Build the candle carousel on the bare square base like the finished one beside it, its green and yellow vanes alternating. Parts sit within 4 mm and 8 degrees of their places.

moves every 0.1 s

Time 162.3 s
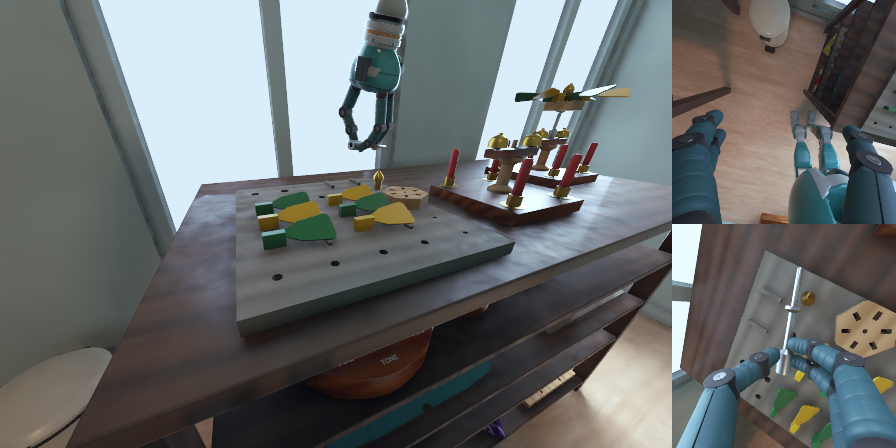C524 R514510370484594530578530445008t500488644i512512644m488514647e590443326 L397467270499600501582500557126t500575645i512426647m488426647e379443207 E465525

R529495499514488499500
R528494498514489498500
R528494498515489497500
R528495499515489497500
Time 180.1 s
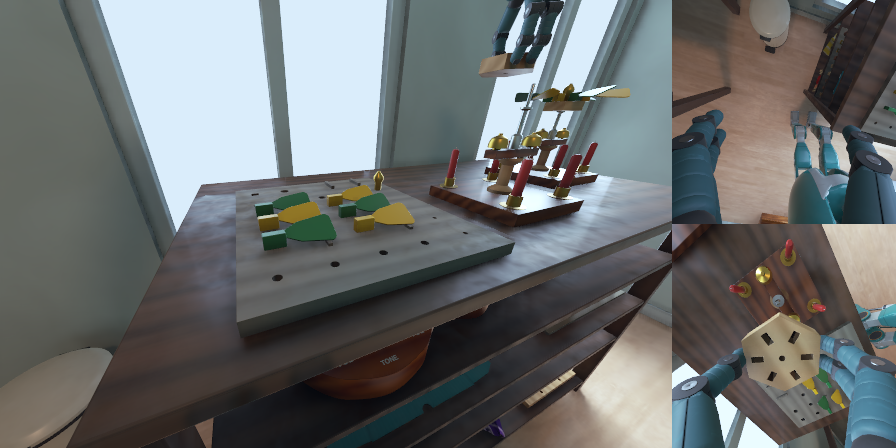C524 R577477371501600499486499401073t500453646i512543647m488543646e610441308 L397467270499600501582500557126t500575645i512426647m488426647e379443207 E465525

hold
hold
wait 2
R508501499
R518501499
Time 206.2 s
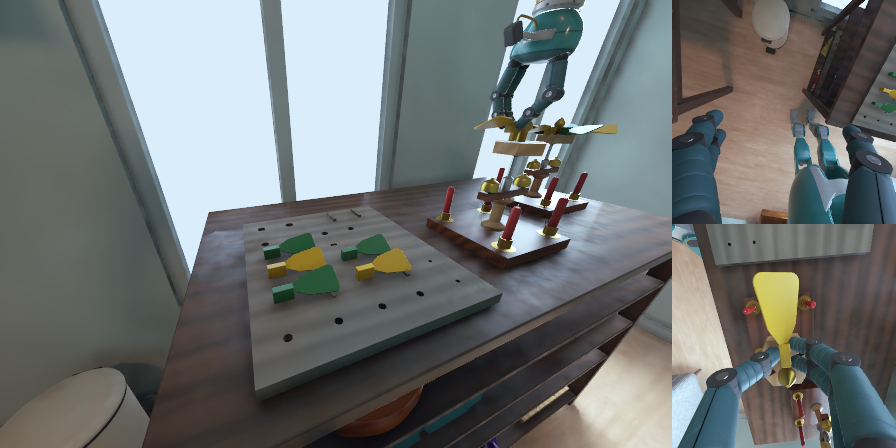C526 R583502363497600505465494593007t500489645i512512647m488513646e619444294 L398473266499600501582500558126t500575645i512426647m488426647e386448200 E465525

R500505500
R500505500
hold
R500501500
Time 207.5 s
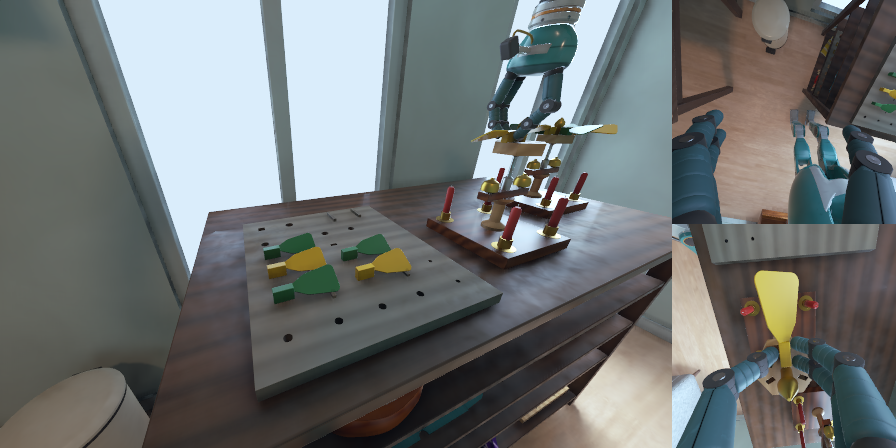C526 R583506363497600505465495593014t500485645i512516647m488517646e619444294 L398473266499600501582500558126t500575645i512426647m488426647e386448200 E465525

Rm500502500
Rm500501500
Rt500498500
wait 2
R500501500
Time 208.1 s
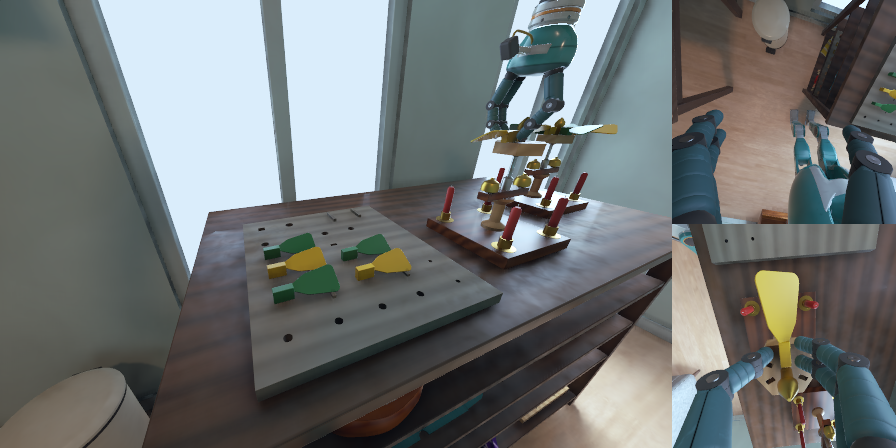C526 R583506363497600505465495593023t500479646i512519647m488519646e619444294 L398473266499600501582500558126t500575645i512426647m488426647e386448200 E465525

hold
hold
hold
R500490500t500498500i500502500m500502500
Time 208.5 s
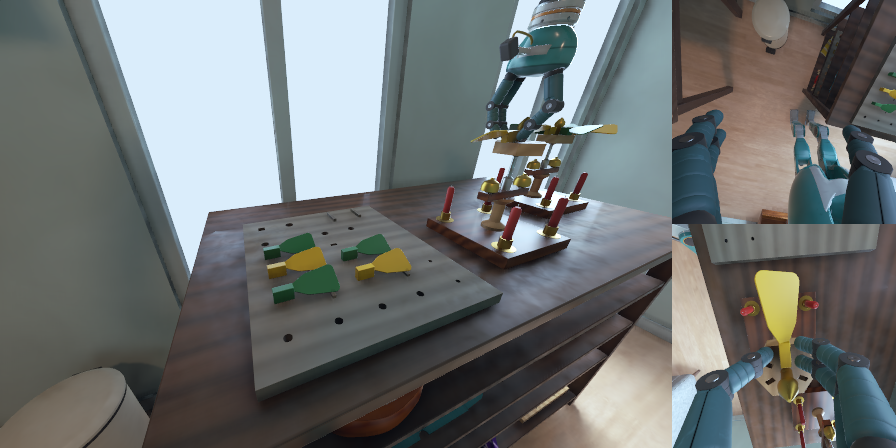C526 R583506363497600504465495593023t500479646i512519647m488519646e619445294 L398473266499600501582500558126t500575645i512426647m488426647e386448200 E465525

R497479499
R485473495
R472474490
R460487486499500499500
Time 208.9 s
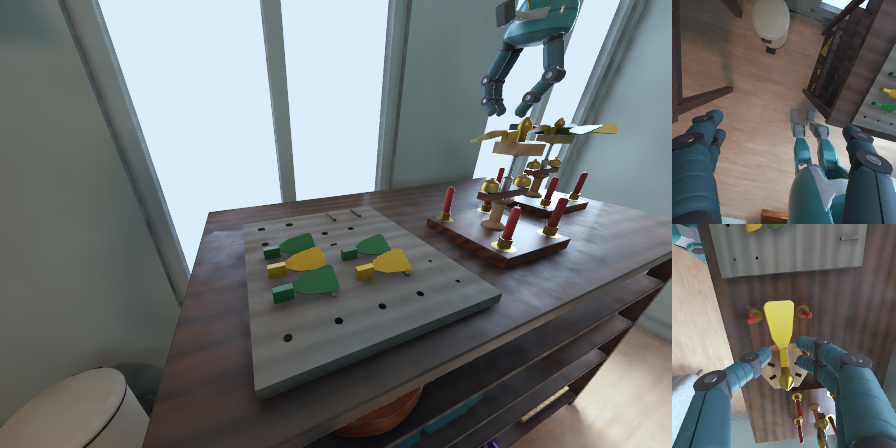C526 R574495360497600505465494593027t500478646i512521647m488521646e618444295 L398473266499600501582500558126t500575645i512426647m488426647e386448200 E465525

R453503484
R452514484499499499500
R453518484
R453519484499499500500
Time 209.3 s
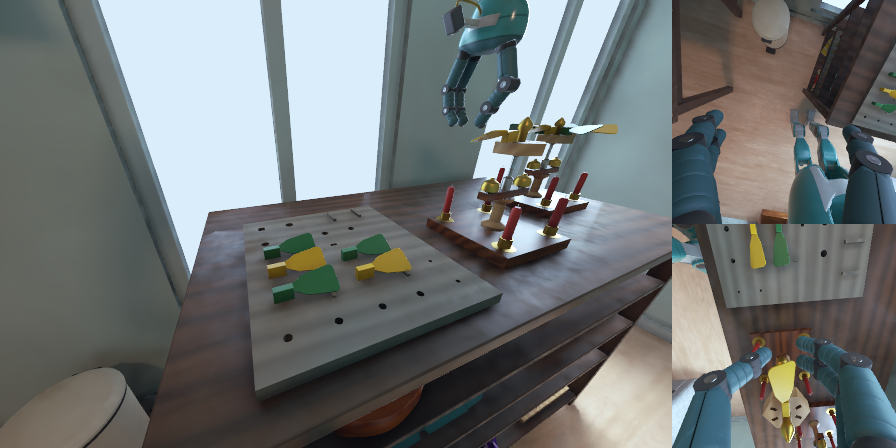C526 R554501353498600504464496593027t500477646i512521647m488521646e613445302 L398473266499600501582500558126t500575645i512426647m488426647e386448200 E465525

R453519484
R453520484499500500500e476505521
R453520484499500499500e473504522
R453519484499499500500e470505522
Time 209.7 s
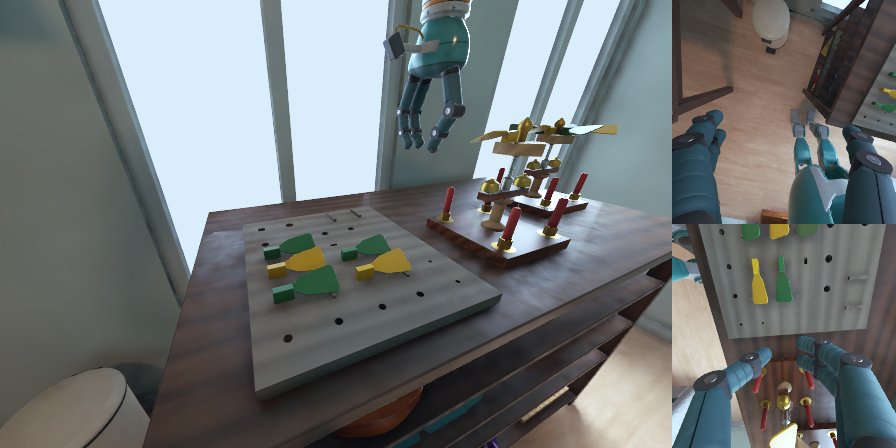C526 R533510346499600502463498593027t500477646i512521647m488521646e603448311 L398473265499600501582500558126t500575645i512426647m488426647e386448200 E465525

R453520484499499500500
R455523485499499500500
R458527486
R463534488499500500500
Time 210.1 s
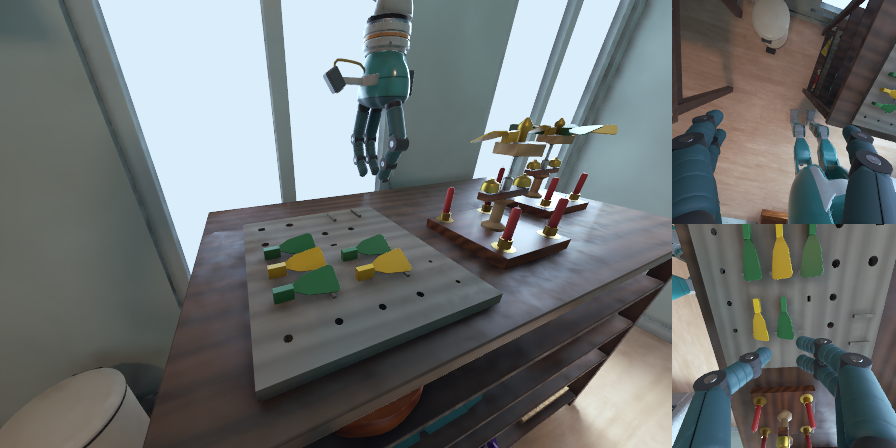C526 R514521340499600501462499592027t500477646i512521647m488521646e588452320 L398473266499600501582500558126t500575645i512426647m488426647e386448200 E465525

R470541490
R481547493500500500500
R490548496e485519507
R496540499
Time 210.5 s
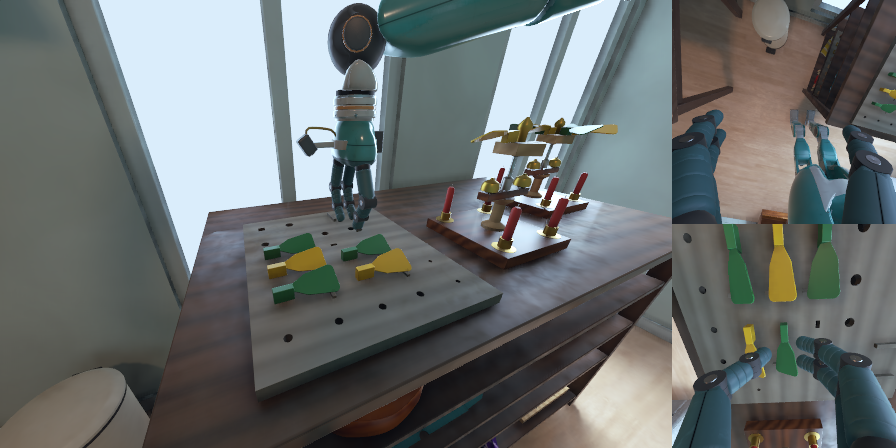C526 R506541337500600500462500592027t500477646i512521647m488521646e578461325 L398473266499600501582500558126t500575645i512426647m488426647e386448200 E465525

R499528500
R500514500
hold
hold
L500501500
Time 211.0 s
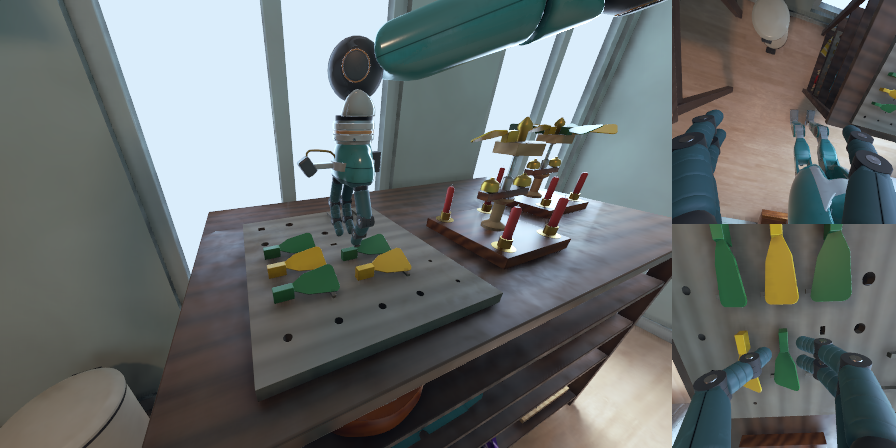C526 R506546337500600501462499592027t500477646i512521647m488521646e577464326 L398473265499600501582500558126t500575645i512426647m488426647e386448200 E465525

hold
hold
hold
R499510499t500505500i500494500m500495500
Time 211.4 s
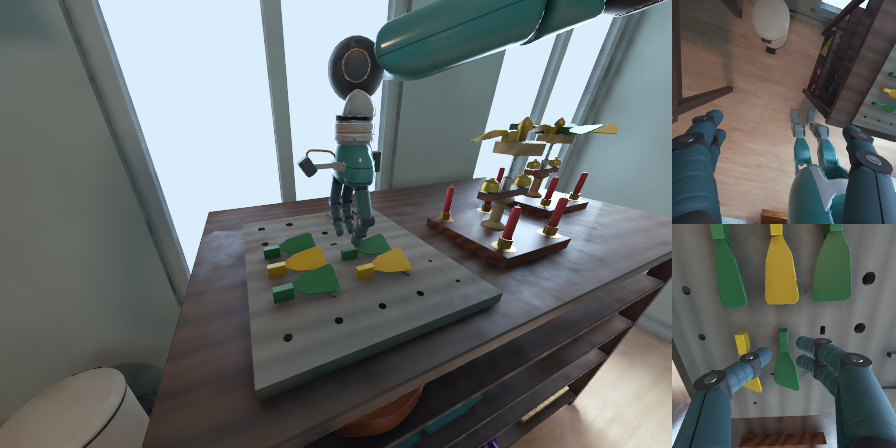C526 R506546337499600501462499592027t500477646i512521647m488521646e577464326 L398473265499600501582500558126t500575645i512426647m488426647e386448200 E465525

R499519499
R499520499t500505500
R499514500t500505500i500494500m500495500
R500508500t500505500i500494500m500495500
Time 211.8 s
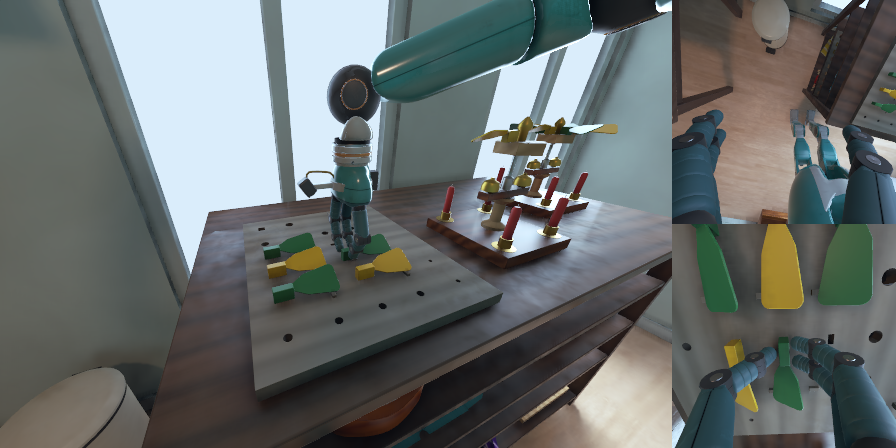C526 R506553336500600500462500592014t500484646i512514647m488516647e575468326 L398473265499600501582500558126t500575645i512426647m488426647e386448200 E465525

Rt500505500i500494500m500495500
Rt500505500i500494500m500495500
Rt500500499i500499499m500498500
Rt500504498i500496498m500497499
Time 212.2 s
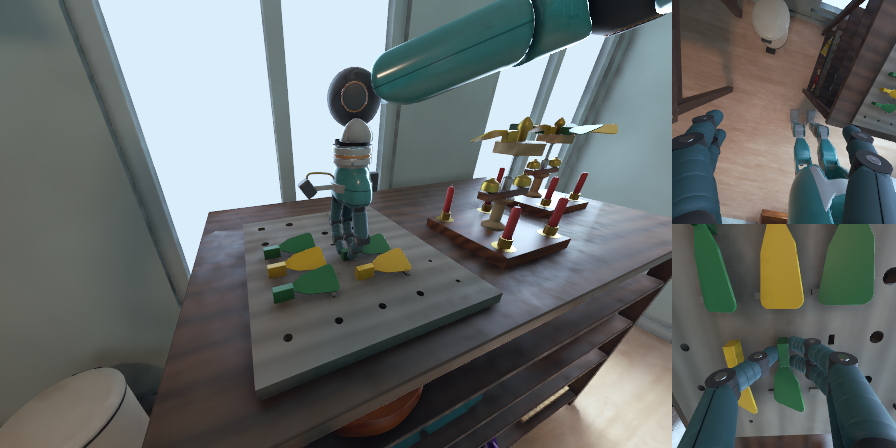C526 R506554337500600501462499592010t500486646i512512647m488513647e575468326 L398473265499600501582500558126t500575645i512426647m488426647e386448200 E465525

Rt500509496i500493496m500494497
Rt500512495i500490496m500492496
Rm500493497
hold
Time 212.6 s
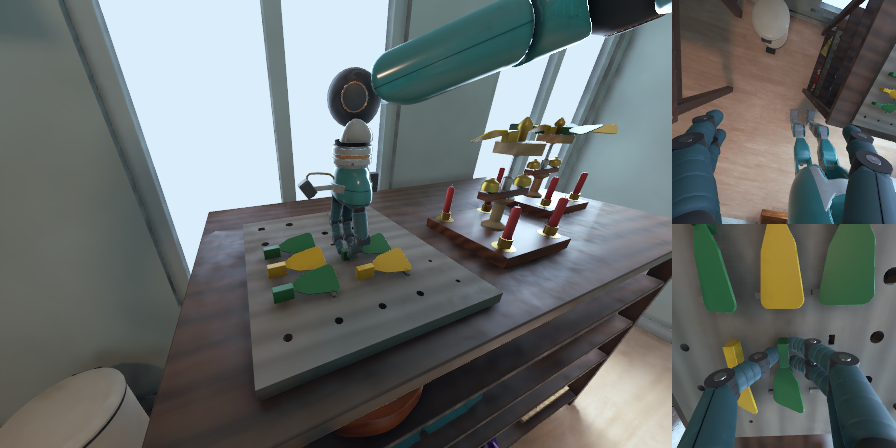C526 R506554337500600501462499592007t500487645i512511647m488512646e575468326 L398473265499600501582500558126t500575645i512426647m488426647e386448200 E465525

hold
R500492500
R500482500
R501468500
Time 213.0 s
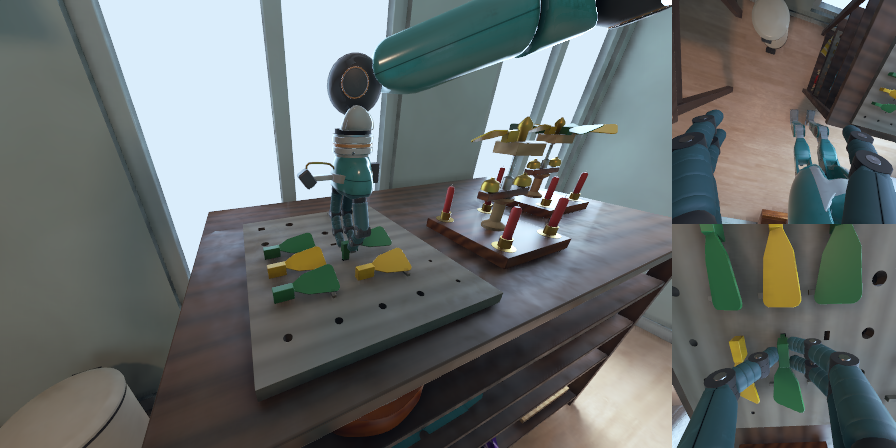C526 R506548337500600501462499592007t500487645i512511647m488512646e576467326 L398473265499600501582500558126t500575645i512426647m488426647e386448200 E465525

R504458501499501499500
R511452503499509499500e514474494
R520452505500519500500e521473490
R529456507500526500500e529476486
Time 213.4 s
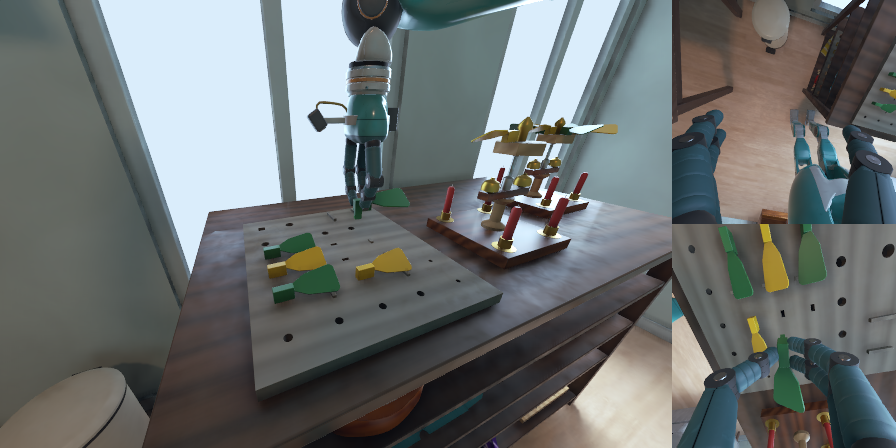C526 R512528338500600501480499598007t500487645i512511647m488512646e583457323 L398473265499600501582500558126t500575645i512426647m488426647e386448200 E465525

R536460509500529500500
R541467511499531499500
R544471512499532499500
R545473512500534500500
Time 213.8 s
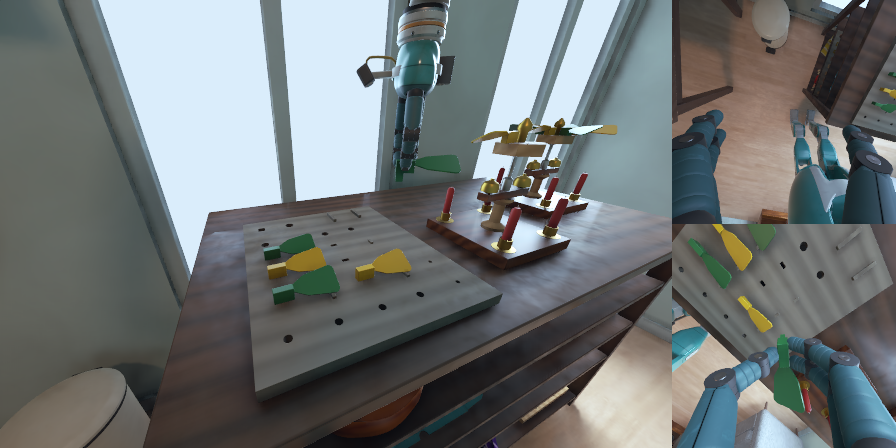C526 R530514343500600500527500596007t500487645i512511647m488512646e597450315 L398474266499600501582500558126t500575645i512426647m488426647e386449200 E465525

R546473512500535500500
R546473512500535499500
R546473512500535499500
R546473512499535499500
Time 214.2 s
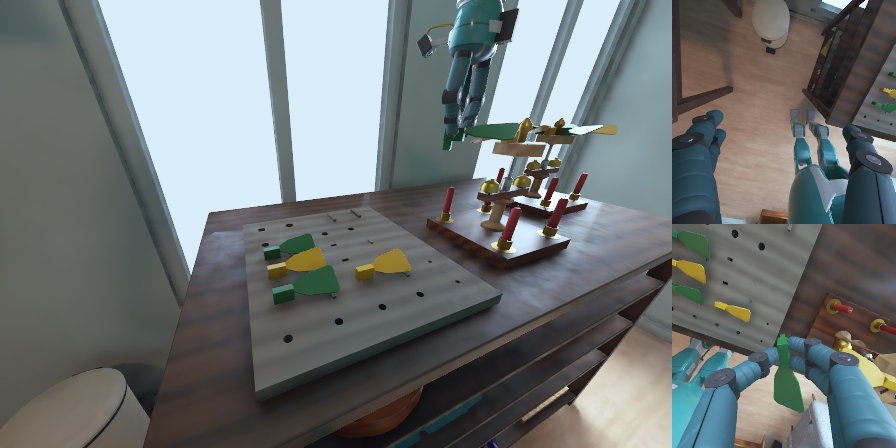C526 R550502348500600500572500569007t500487645i512511647m488512646e610446305 L398473266499600501582500558126t500575645i512426647m488426647e386449200 E465525

R546473513499535499500
R545474512500534499500
R546474512500533499500
R547476513500532499500
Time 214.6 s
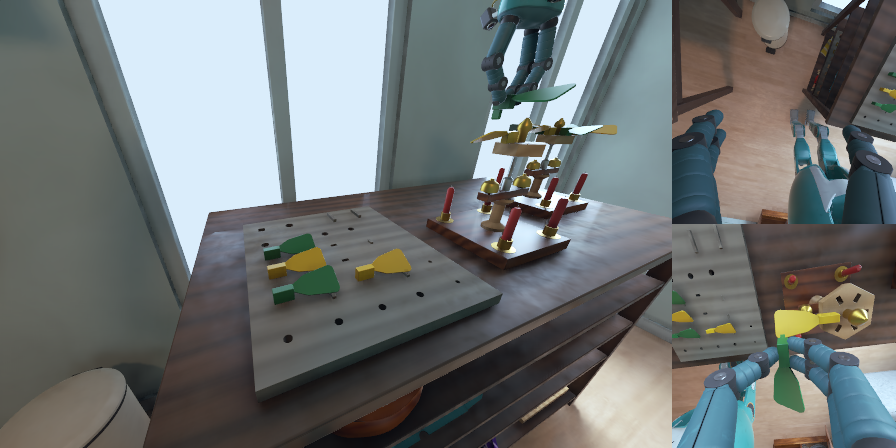C526 R571491354500600499597500525007t500487645i512511647m488512646e617444297 L398473265499600501582500558126t500575645i512426647m488426647e386449200 E465525

R547482513500530499500
R544499512500526499500
R538517510500522499500
R523526506500513500500
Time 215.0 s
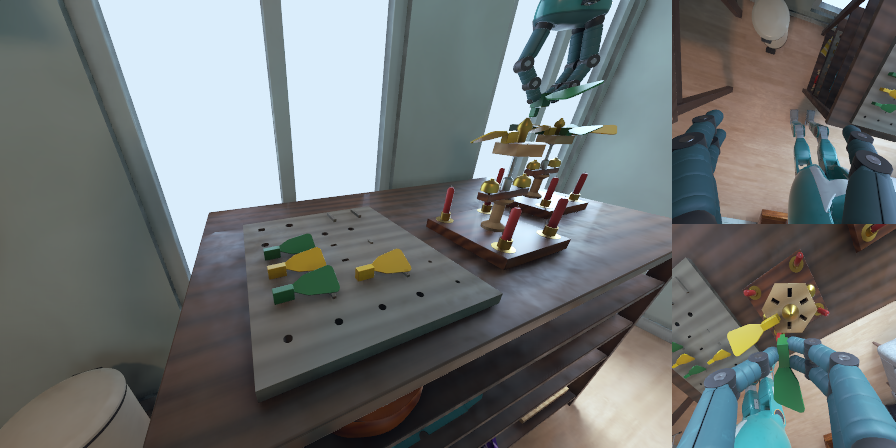C526 R588493359500600499599500488007t500487645i512511647m488512646e620443293 L398473266499600501582500558126t500575645i512426647m488426647e386449200 E465525

R509525502
R501515500
R500505500
hold
hold
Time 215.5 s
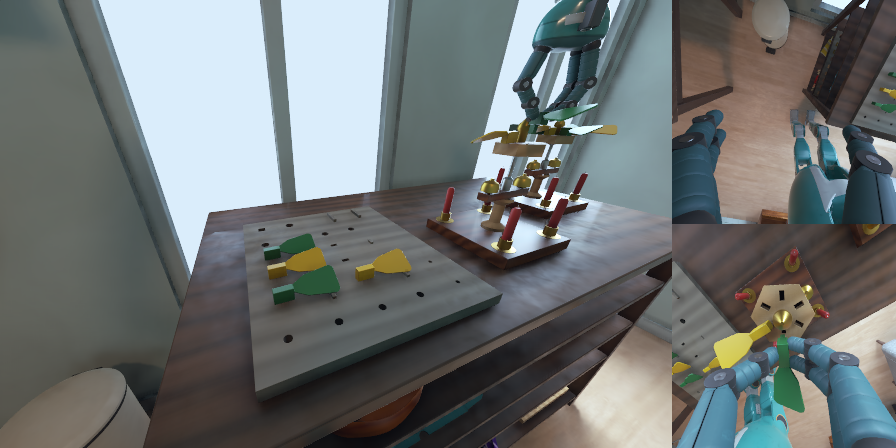C526 R590498359500600499599500487007t500487645i512511647m488512646e621443291 L398473265499600501582500558126t500575645i512426647m488426647e386449200 E465525

hold
hold
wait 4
R500506500501502499500
R500511500502504498500
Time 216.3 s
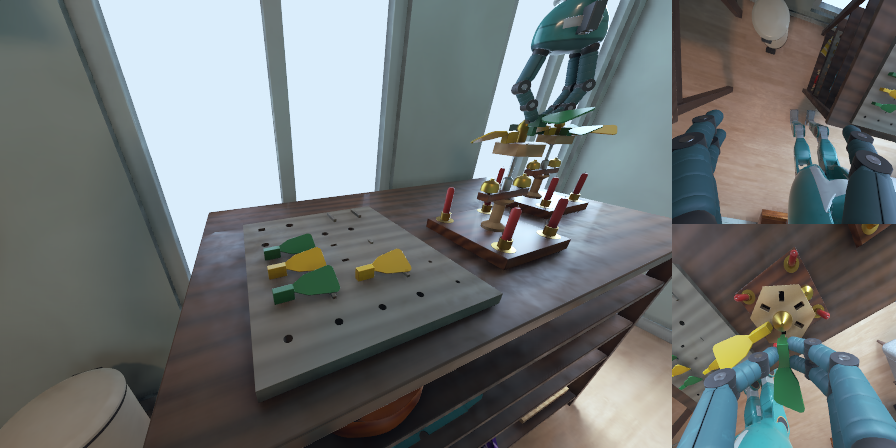C526 R589500359501600500599499485007t500487645i512511647m488512646e621443291 L398473265499600501582500558126t500575645i512426647m488426647e386449200 E465525

R500510500
R500506500
R500505500
R500505500
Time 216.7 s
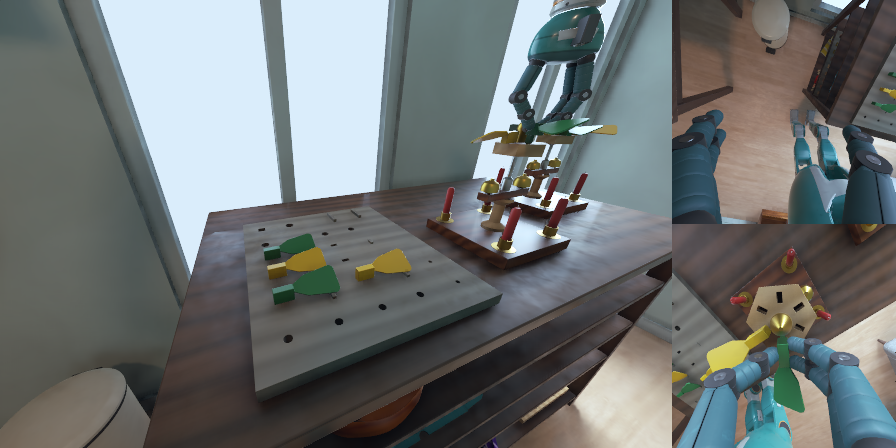C526 R589503359502600501599499484007t500487645i512511647m488512646e621444291 L398473265499600501582500558126t500575645i512426647m488426647e386449200 E465525

R500505500
R500505500
hold
hold
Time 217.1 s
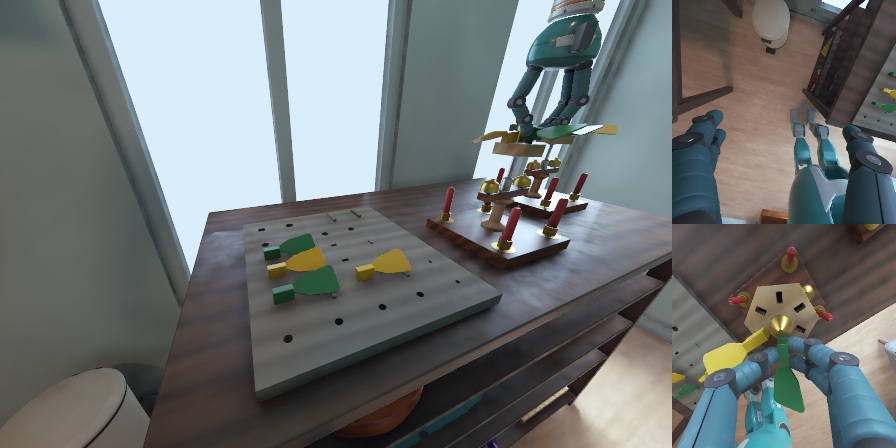C526 R589504359502600500599499484007t500487645i512511647m488512646e621444291 L398473265499600501582500558126t500575645i512426647m488426647e386449200 E465525

hold
R500503500t500505498i500496498m500496498
R500506500t500501500i500499500m500499500
R500505500500501500500t500498500i500502500m500501500
R500503500t500497500i500503500m500503500
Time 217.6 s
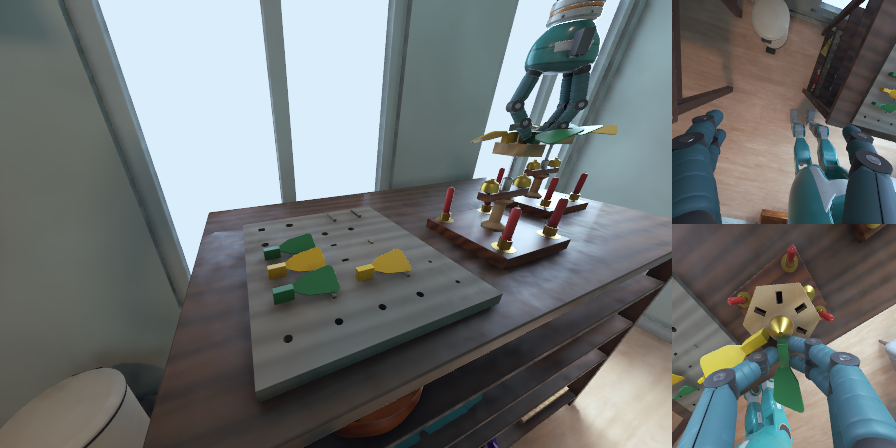C526 R589506359501600501599499483010t500486646i512512647m488513647e621444291 L398473266499600501582500558126t500575645i512426647m488426647e386449200 E465525

R500502500t500496500i500504500m500504500
Rt500494500i500507500m500506500
Rt500496500
hold
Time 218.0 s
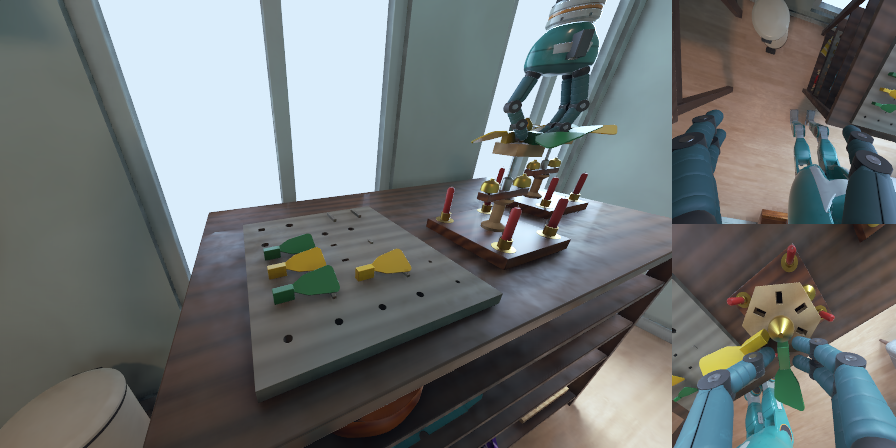C526 R589506359502600501599499483020t500480645i512518647m488518646e621444291 L398473265499600501582500558126t500575645i512426647m488426647e386449200 E465525

R500498500t500497500i500503500m500503500
R499489499
R496480498500498500500t500498500m500502500
R482476492500489500500e500502501
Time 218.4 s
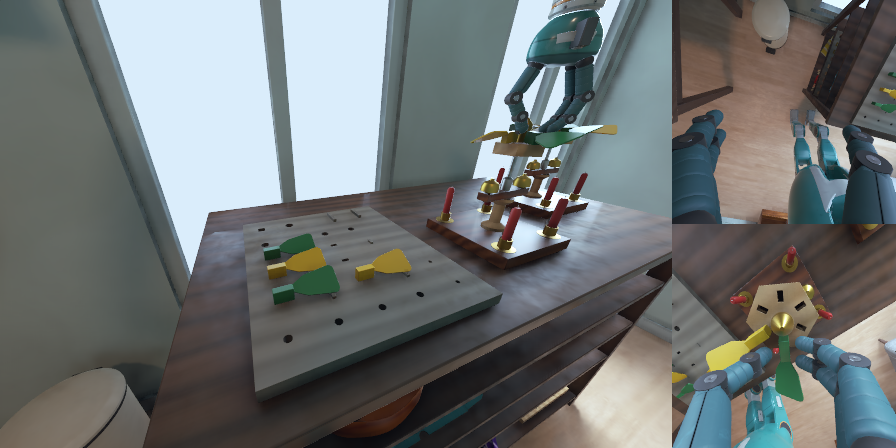C526 R589502358502600501599499484026t500478645i512521647m488520646e621443291 L398473265499600501582500558126t500575645i512426647m488426647e386449200 E465525

R466478485500480500500
R455488480500472500500
R452499478500467500500
R451505478500463500500
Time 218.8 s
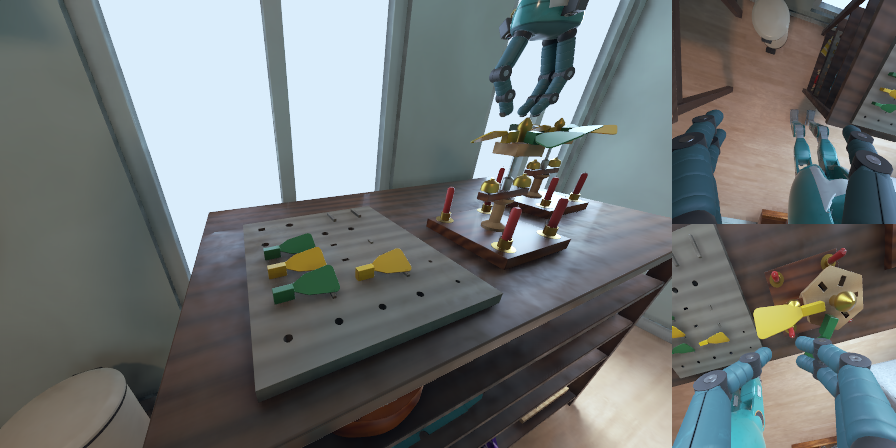C526 R571496351501600502597498523026t500478645i512521647m488521647e620444293 L398473265499600501582500558126t500575645i512426647m488426647e386448200 E465525

R452507478499462500500
R453508479499462500500
R454507480499462500500
R455507480499462501500
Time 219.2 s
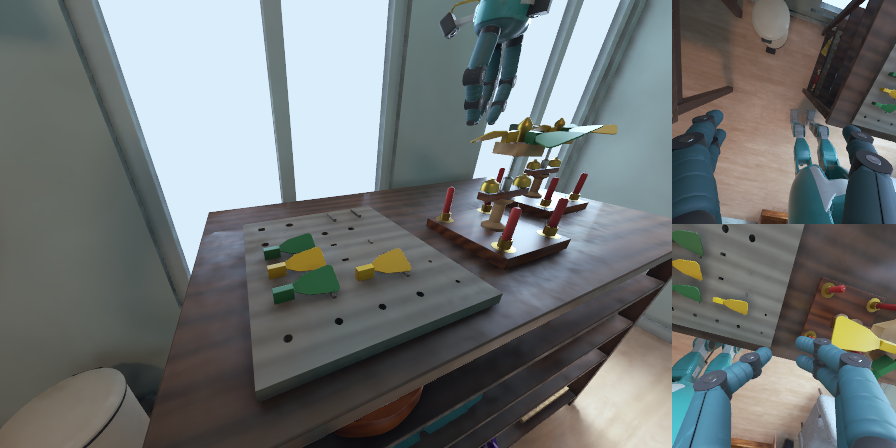C526 R551499341502600502569498572026t500478645i512521647m488521647e613444301 L398473265499600501582500558126t500575645i512426647m488426647e386448200 E465525

R455508479499462501500
R455508479499462500500
R454508480499463500500e471501524
R453513480499463501500e467501523
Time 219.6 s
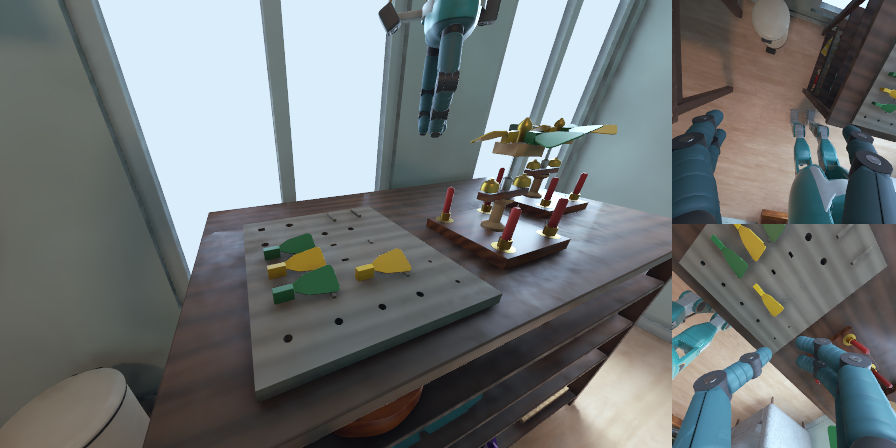C526 R531503332501600501519499598026t500478645i512521647m488521647e602445311 L398473265499600501582500558126t500575645i512426647m488426647e386448200 E465525

R454519480500464501500
R461530482499466500500
R469537486499470501500
R481547492499481501500
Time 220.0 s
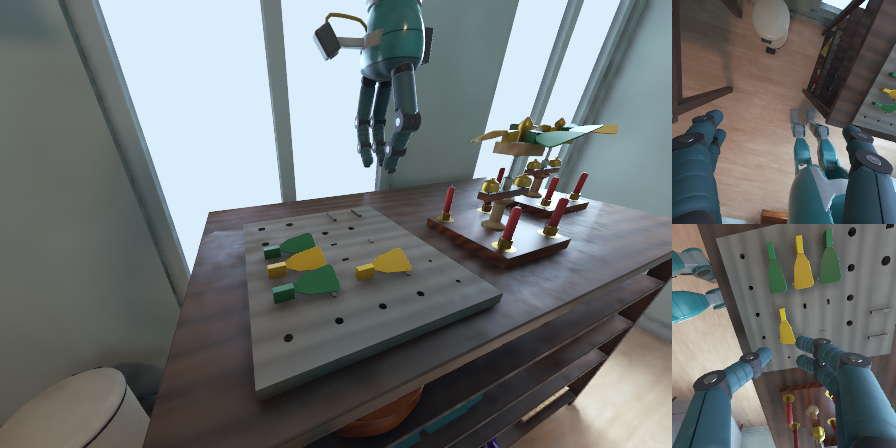C526 R514515324500600500468500595026t500478645i512521647m488521647e588449320 L398473265499600501582500558126t500575645i512426647m488426647e386448200 E465525

R492553496500492500500
R498554499
R500552500e494520505
R500542500e495515504
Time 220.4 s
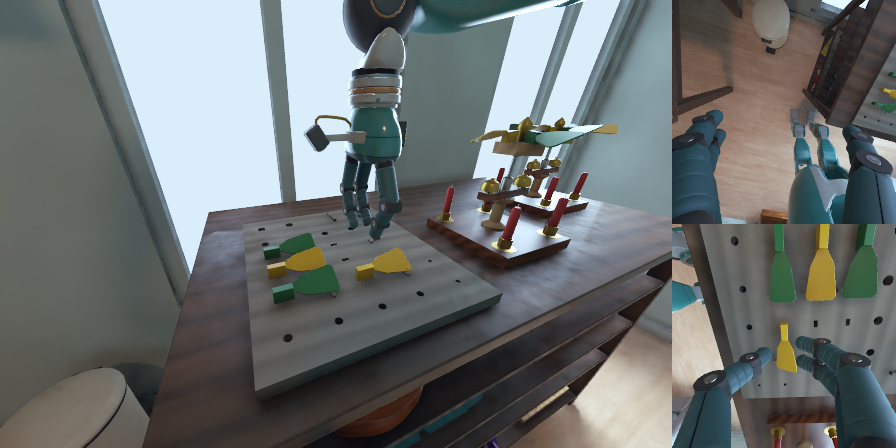C526 R511538323501600500461500592026t500478645i512521647m488521647e583459323 L398473265499600501582500558126t500575645i512426647m488426647e386448200 E465525

R500530500
R500516500
R500504500
hold
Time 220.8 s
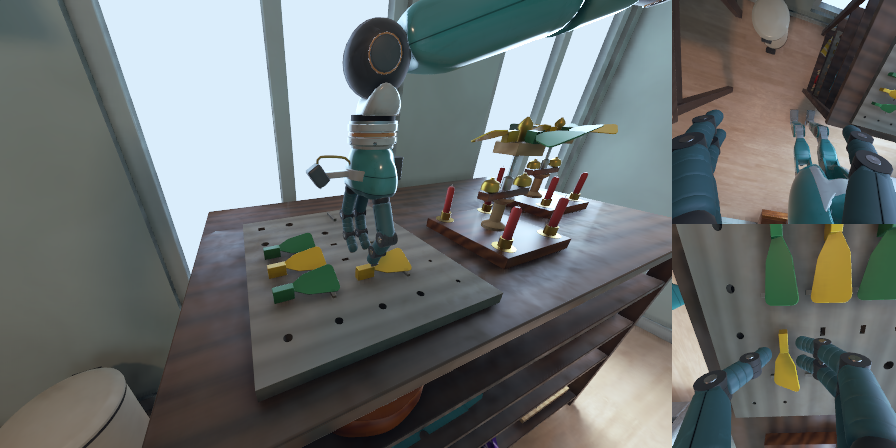C526 R511546323500600500462500592026t500478645i512521647m488521647e582463324 L398473265499600501582500558126t500575645i512426647m488426647e386448200 E465525

hold
hold
hold
hold
R500509500t500505500i500494500m500495500
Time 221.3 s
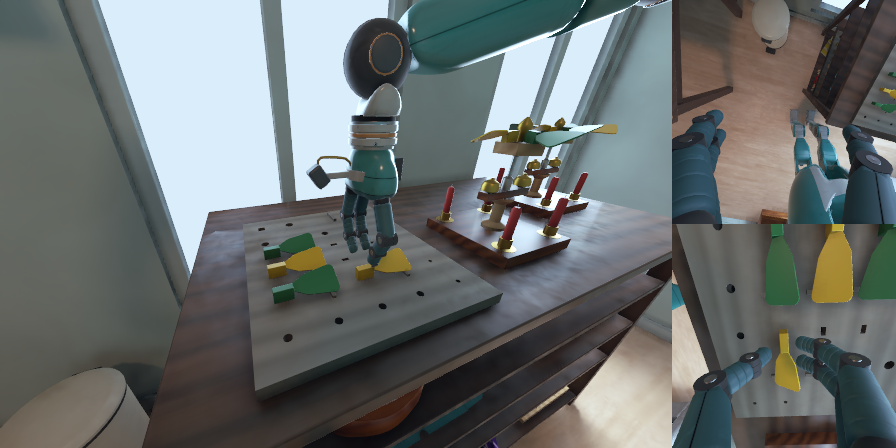C526 R511546323500600500462500592026t500478645i512521647m488521647e582463324 L398473265499600501582500558126t500575645i512426647m488426647e386448200 E465525

R500517500
R500519500t500505500
R499515501t500505500i500494500m500495500
R500508500t500505500i500494500m500495500
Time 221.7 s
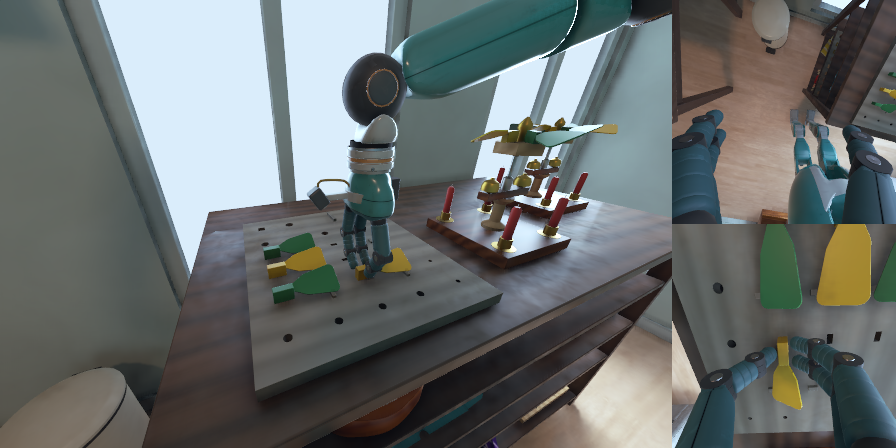C526 R511553323500600500462500592013t500484645i512514647m488515647e580466325 L398473266499600501582500558126t500575645i512426647m488426647e386448200 E465525

Rt500505500i500494500m500495500
Rt500505500i500494500m500495500
R500501500t500501499i500498499m500499499
Rt500505497i500495497m500496498
Rt500509496i500492496m500494497
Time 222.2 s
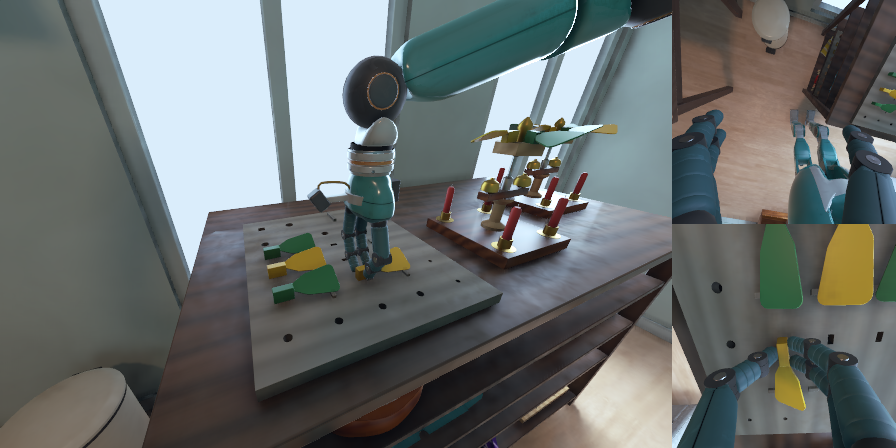C526 R511553323500600500462500592009t500486646i512511647m488513646e580467325 L398473266499600501582500558126t500575645i512426647m488426647e386448200 E465525

R500500500t500511495i500491496m500492497
hold
hold
R500492500t500510496
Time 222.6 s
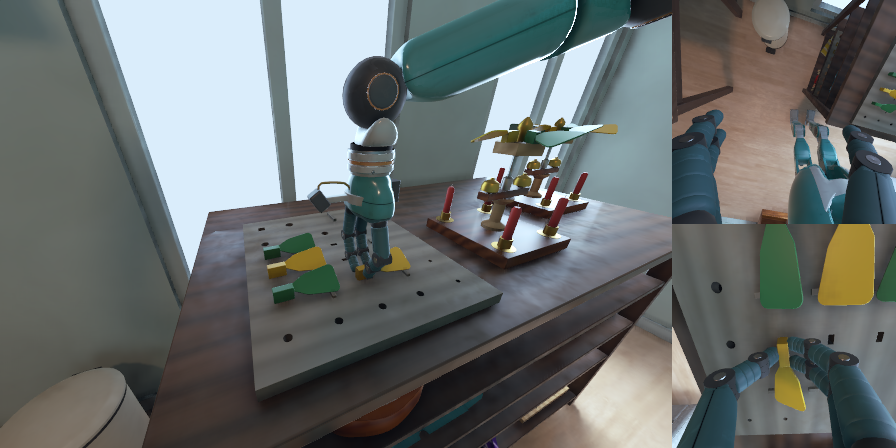C526 R511553323500600500462500592007t500487645i512511647m488512646e580467325 L398473265499600501582500558126t500575645i512426647m488426647e386448200 E465525

R500482500
R500469500
R500458500
R501450500e509474494
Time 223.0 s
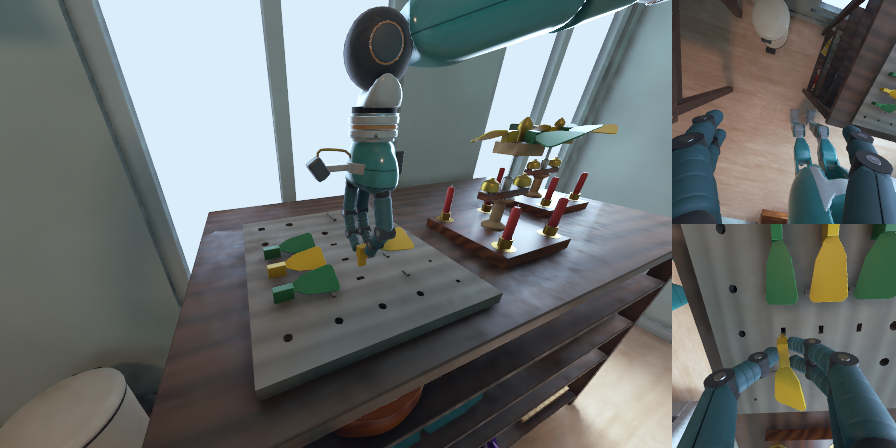C526 R511541323500600500462500592007t500487645i512511647m488512646e583461324 L398473265499600501582500558126t500575645i512426647m488426647e386448200 E465525

R504448501e512472492
R512450505500505500500
R522454510500510500500
R532460514500513500500
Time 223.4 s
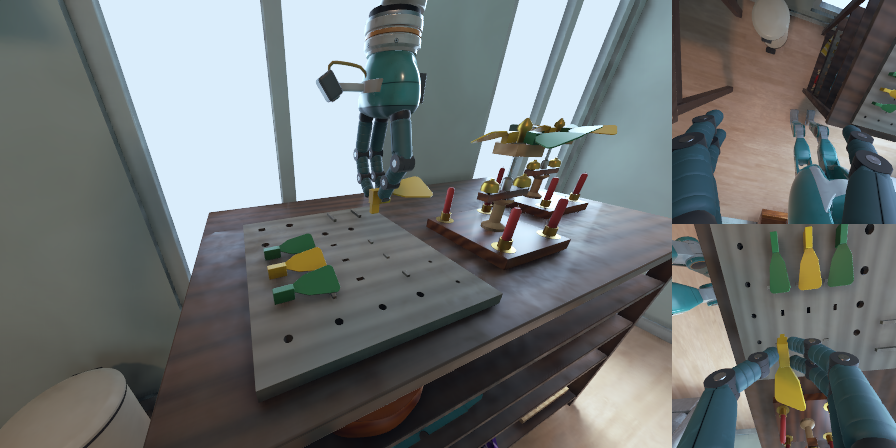C526 R516520326500600501469499595007t500487645i512511647m488512646e591451319 L398474266499600501582500558126t500575645i512426647m488426647e386449200 E465525

R538468517499514500500
R543475519499515499500
R545479521500516499500
R546482521500517499500
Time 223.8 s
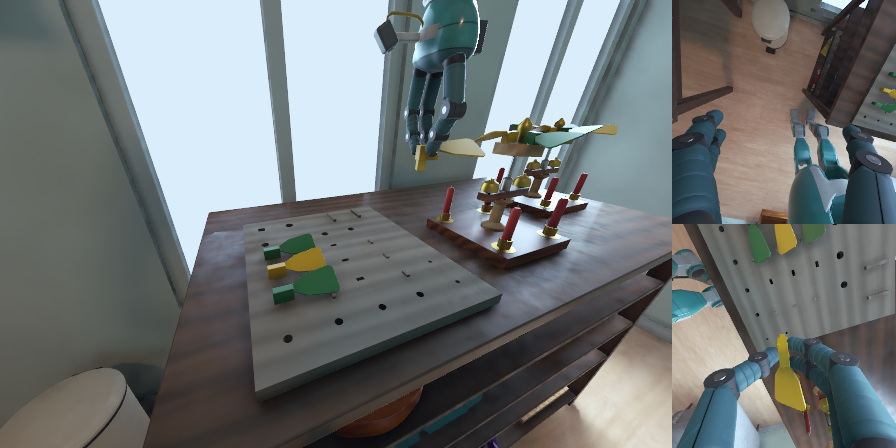C526 R534508334500600500491500600007t500487645i512511647m488512646e605446309 L398473265499600501582500558126t500575645i512426647m488426647e386449200 E465525

R547482521500517499500
R547482521500518499500
R546482521500518500500
R546482521501518500500
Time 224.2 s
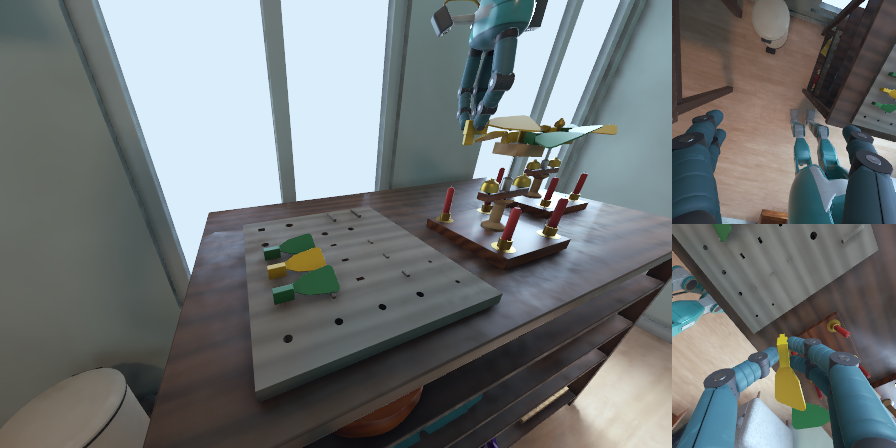C526 R555500343500600500517500598007t500487645i512511647m488512646e615444299 L398473265499600501582500558126t500575645i512426647m488426647e386449200 E465525

R546482521501517499500
R546482521500517499500
R547483521500517499500
R547484521500516499500
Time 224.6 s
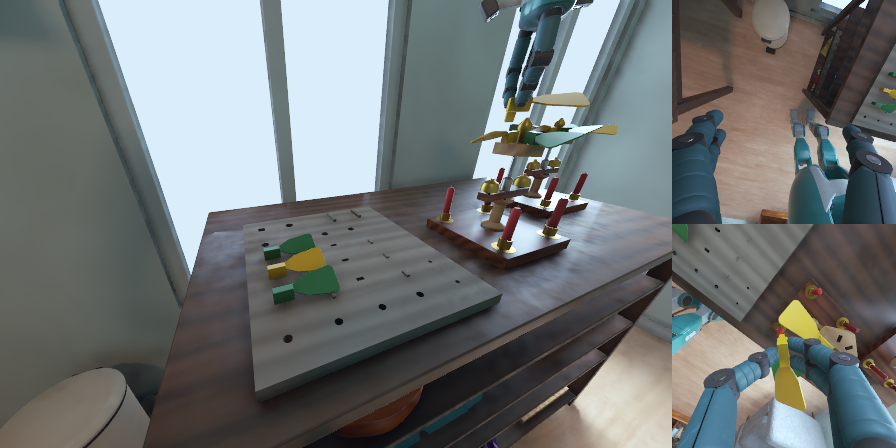C526 R575492352501600500542500591007t500487645i512511647m488512646e620443293 L398473266499600501582500558126t500575645i512426647m488426647e386449200 E465525

R546488521501514499500
R545500520501513499500
R540513518500512500500
R525521512500507500500
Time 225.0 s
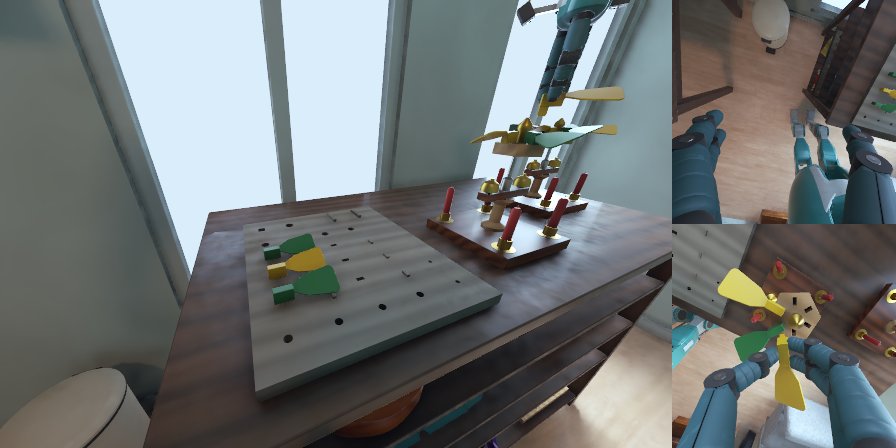C526 R595492361501600500560500580007t500487645i512511647m488512646e621443292 L398473265499600501582500558126t500575645i512426647m488426647e386449200 E465525

R510523505
R502515501501501499500
hold
hold
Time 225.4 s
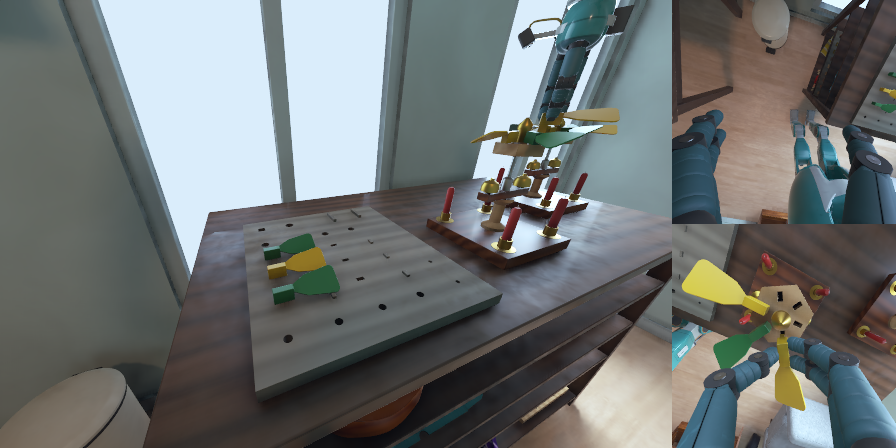C526 R597498362501600500562499578007t500487645i512511647m488512646e621443291 L398473265499600501582500558126t500575645i512426647m488426647e386449200 E465525

hold
hold
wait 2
R499506499500502500500
R499510499501504499500
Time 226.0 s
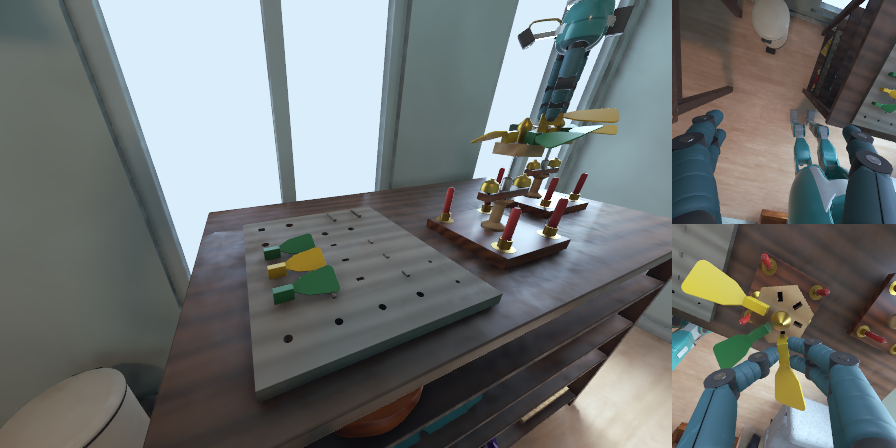C526 R597499362501600500563499578007t500487645i512511647m488512646e621443291 L398473265499600501582500558126t500575645i512426647m488426647e386449200 E465525

R500509499501503499500
R500506500
R499505500
R499505500
